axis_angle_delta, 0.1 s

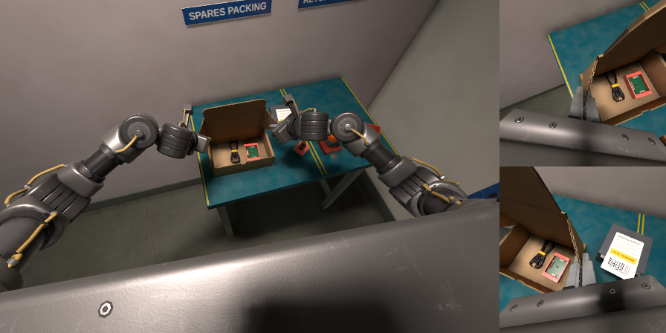R 597 -183 139, 65 31 -69, 55 -82 15, 2. L 583 80 141, 59 -17 -79, -46 -87 -15, 2. Base. Camera 115 -11 742, 48 -8 -87, -17 -99 0

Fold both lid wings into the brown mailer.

right position: -0.2 0.6 -0.2; rotation: 0.27 -0.10 -0.96 8.9; gripper: 0.0
left position: -0.3 -0.8 -0.3; rotation: -0.30 -0.12 0.95 9.0; gripper: 0.0
base: 0.0 0.0 0.0
